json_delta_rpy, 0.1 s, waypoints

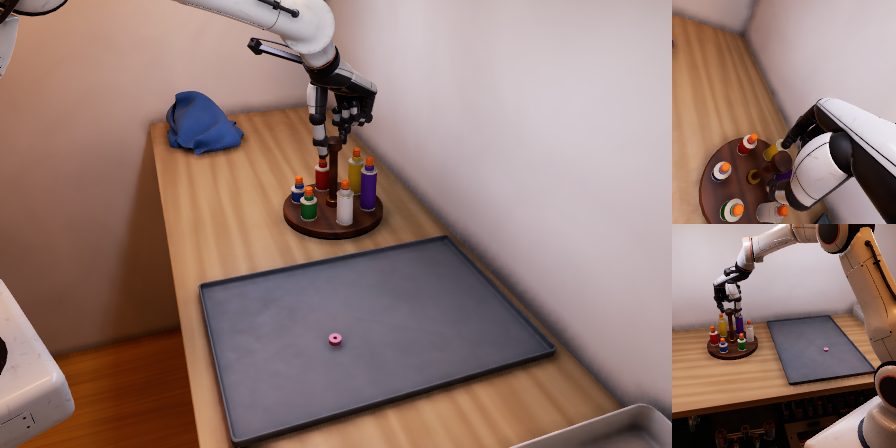R 803 66 169, -1 0 -100, 96 29 -1, 36, tips 20 27 176, 21 107 178, 9 62 98, -14 57 85, -31 57 77. Base. Camera 112 -676 603, 58 62 -53, 73 -68 1

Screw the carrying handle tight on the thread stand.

{"arm": {"position": {"x": -0.3, "y": 0.3, "z": -0.2}, "rotation": {"roll": 0.0, "pitch": -0.1, "yaw": 0.7}, "grip": 0.28, "thumb": {"thumb_x": 1.0, "thumb_y": -1.0, "thumb_z": 0.0}, "index": {"index_x": 0.0, "index_y": 0.9, "index_z": 0.0}, "middle": {"middle_x": 0.0, "middle_y": 0.0, "middle_z": 7.0}, "ring": {"ring_x": 0.0, "ring_y": 0.0, "ring_z": 4.0}, "little": {"little_x": 0.2, "little_y": -0.2, "little_z": 1.9}}, "base": {"forward": 0.2, "left": 0.2, "turn_left": 0.0}}
